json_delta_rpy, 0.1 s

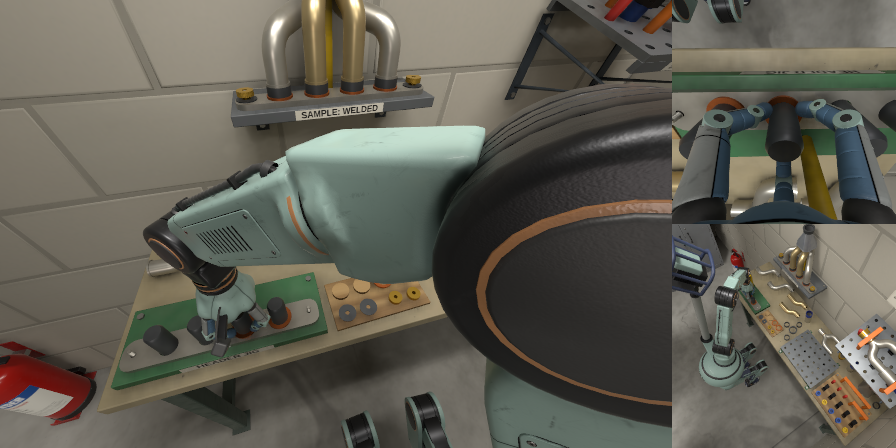R 343 316 807, -1 2 -100, 49 87 1, 31, tips 0 -23 146, 22 11 146, -20 11 146. Base. Head -14 45. Camera 98 190 1281, 69 -18 -70, -25 -97 0

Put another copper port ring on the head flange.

{"arm": {"grip": 0.12, "thumb": {"thumb_x": 0.0, "thumb_y": -4.4, "thumb_z": 1.3}, "index": {"index_x": 5.1, "index_y": 3.0, "index_z": 2.1}, "middle": {"middle_x": -4.8, "middle_y": 2.7, "middle_z": 1.9}}}
